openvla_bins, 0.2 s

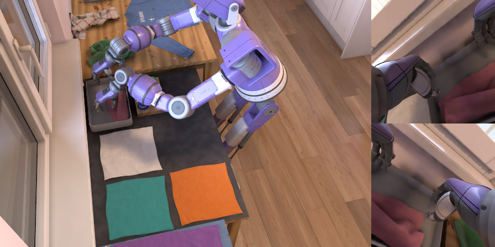R -408 -208 1852, -2 63 77, -97 17 -16, 33, tips 15 23 124, 21 71 125, 4 71 125, -13 71 122. L -369 -77 1746, -2 63 77, 97 -17 16, 32, tips 15 -23 124, 21 -71 125, 4 -70 125, -13 -71 122. Base. Camera 1392, -1 -63 -78

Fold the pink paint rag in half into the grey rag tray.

128 136 135 130 130 125 86 128 128 128 128 128 128 128 128 128 128 128 128 129 136 135 130 128 126 84 128 128 128 128 128 128 128 128 128 128 128 128 128 128 128
